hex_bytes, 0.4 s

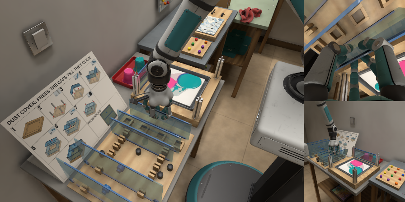R 28 683 567, 1 100 2, 48 -2 88, 23, tips 0 -17 148, 25 -8 147, 12 17 147, -12 16 147, -25 -8 146. Base. Camera 777, 0 73 68, 100 0 0

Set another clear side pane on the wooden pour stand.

800800800800800800FFF8008487F680080080078775D7BE8737627B5800800800800800800
